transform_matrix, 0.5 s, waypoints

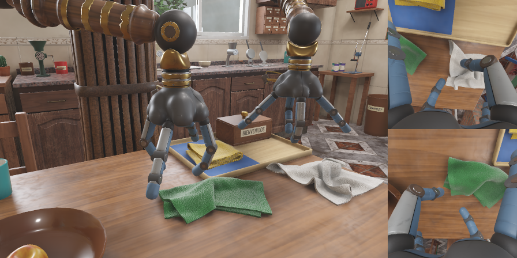R 673 -70 127, 0 0 -100, 70 72 0, 62, tips 0 -41 179, 146 0 157, 0 41 179, -146 0 157. L 661 303 142, 0 0 -100, -80 60 0, 61, tips 0 40 179, 145 0 159, 0 -40 178, -146 0 157. Base. Camera 1167 -307 389, -83 47 -30, 49 87 0
right matrix: -0.718 0.696 0.000 0.673 0.696 0.718 0.002 -0.070 0.001 0.002 -1.000 0.127; gripper: 0.062; thumb: 0.000 -0.041 0.179; index: 0.146 0.000 0.157; middle: 0.000 0.041 0.179; ring: -0.146 0.000 0.157
left matrix: -0.602 -0.798 -0.004 0.661 -0.798 0.602 0.002 0.303 0.001 0.004 -1.000 0.142; gripper: 0.061; thumb: 0.000 0.040 0.179; index: 0.145 0.000 0.159; middle: 0.000 -0.040 0.178; ring: -0.146 0.000 0.157
base: 0.000 0.000 0.000

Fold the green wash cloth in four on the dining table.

right matrix: -0.941 0.338 -0.002 0.687 0.338 0.941 -0.003 -0.087 0.001 -0.004 -1.000 0.124
left matrix: -0.514 -0.858 0.000 0.737 -0.858 0.514 0.002 0.148 -0.002 0.001 -1.000 0.064; index: 0.147 0.000 0.157; middle: 0.000 -0.041 0.178; ring: -0.146 0.000 0.158
